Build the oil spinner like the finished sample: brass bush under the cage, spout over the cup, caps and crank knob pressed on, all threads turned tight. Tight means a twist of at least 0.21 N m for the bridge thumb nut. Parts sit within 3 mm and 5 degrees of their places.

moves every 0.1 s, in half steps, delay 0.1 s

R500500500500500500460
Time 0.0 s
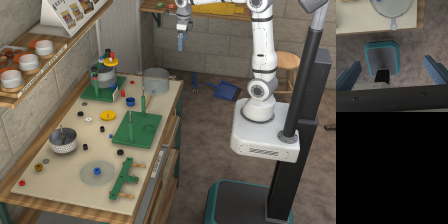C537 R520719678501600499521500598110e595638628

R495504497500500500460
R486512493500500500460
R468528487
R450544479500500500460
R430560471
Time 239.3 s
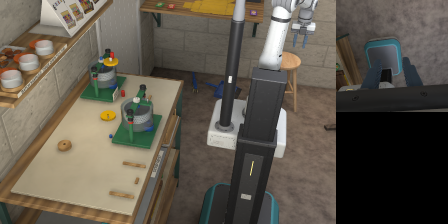C537 R672728697500600499596499471036e620637626

B509497502
hold
hold
hold
hold
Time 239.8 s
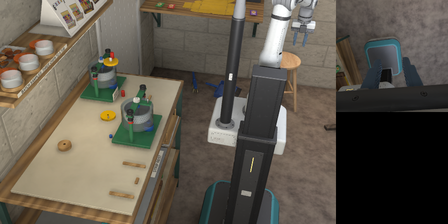C537 R673728700500600499596499471036e621637630

hold
hold
B500500500
B500500502
B501500507
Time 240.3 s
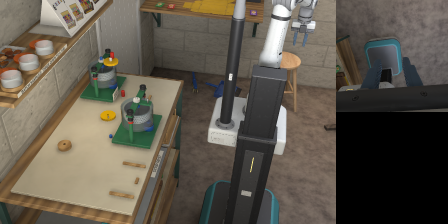C537 R673728700500600499596499471036e621637630

B503500515
B504500525
B506500534
R498500500 B507500545
B508501555
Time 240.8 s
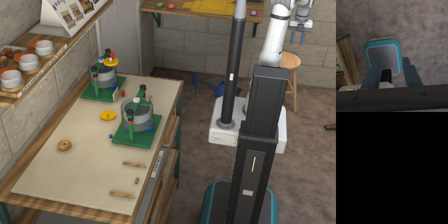C537 R669728704500600499597499475036e621637631

B509501565
B511502574
R498500500 B512502582
B513502590
B514503597
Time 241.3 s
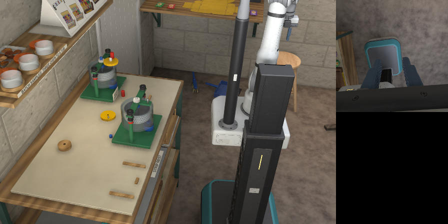C537 R653728718500600499600499491036e618637637

B515505602
B516505607
R500500502500498500500 B516505612
B518508612
B518508613
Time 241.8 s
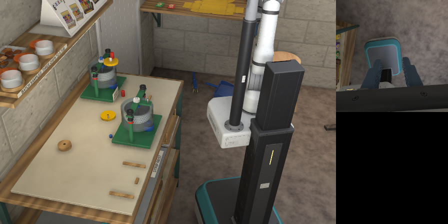C537 R623728733500600500598500519036e611637645

B515506612
B516509612
B520515599
R480504503 B517510590
B517509593
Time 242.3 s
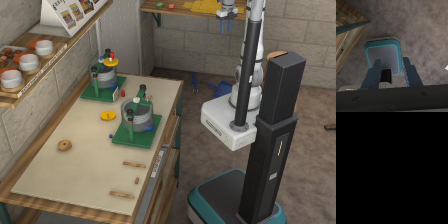C537 R576729739502600499585499553036e598637653

B520515584
B518513583
B515510584
B518516580
B517517578
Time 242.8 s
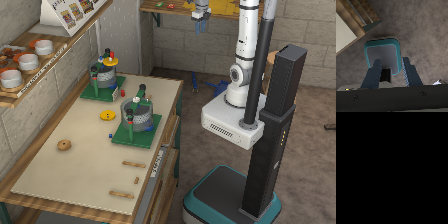C537 R542728732500600500564500577036e586637656

B513512575
R522496507 B513515574
B512519566
B508516565
B507517566
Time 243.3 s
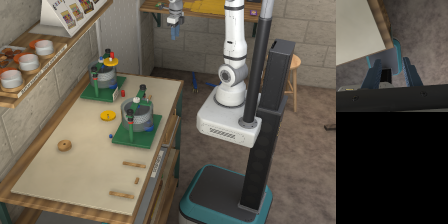C537 R509729717502600500542499591036e573637656

B509522553
B507521546
R503500501500502500500 B505519541
B504522534
B503523530
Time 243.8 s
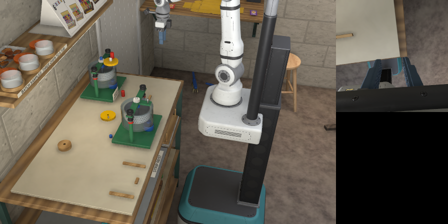C537 R494728704501600500526500596036e566637655

R498500499 B501522527
B501523522
B500524516
hold
R502500502
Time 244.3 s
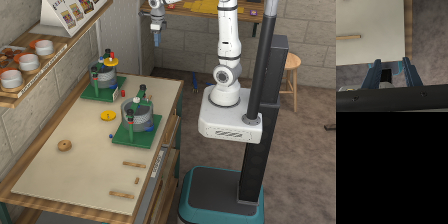C537 R488728699501600501521499598036e563637654

hold
hold
hold
hold
hold
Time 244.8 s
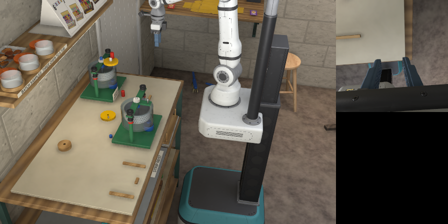C537 R489728699501600500521499598036e564637654

hold
hold
R492504491500492500491 B500500500
R481510477500480500500
R461520454500460500500
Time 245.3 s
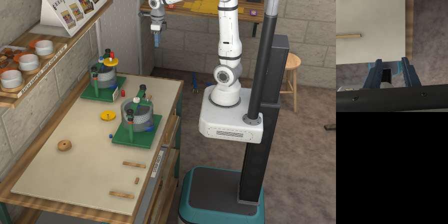C537 R488729698501600500517499598028e564637654

R443530437500444500500
R428540418500428500500
R422542407500418500500
R420544399498410500500
R421546395498410500500
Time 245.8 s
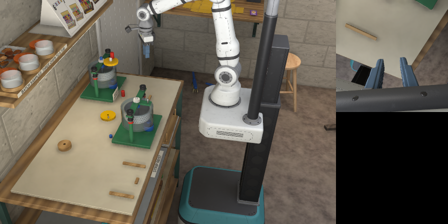C537 R473737679501600501461499592027e555639654

R427548392498410500500
R430548389500408500500
R434546386500408500500
R438546385498408502500
R445546382498408502500
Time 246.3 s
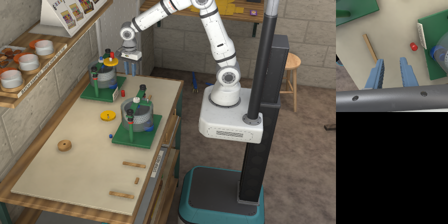C537 R455749651501600501407500537027e537644649

R449546379498408500500
R454548376500408500500
R456548376500408500500
R462546375498408500500
R466546374498410500500
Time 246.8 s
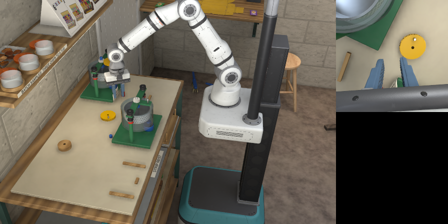C537 R443761621501600501409501459027e522652638

R472546373498410500500
R476546374498412502500
R483544385498420502500
R486540401498432500500
R491532430500454500500
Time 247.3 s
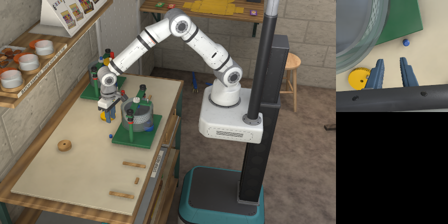C537 R437773591500600501461500408027e511663622

R494524458500472500500
R499512484
R499502496498496500500
hold
hold
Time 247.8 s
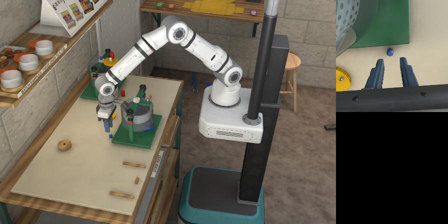C537 R436777583500600500479500402027e508669616

R500500500
R502504500500500498500
R504514501499500492500
R505530503497502486500
R505546503495502483500
R507550503495500485500
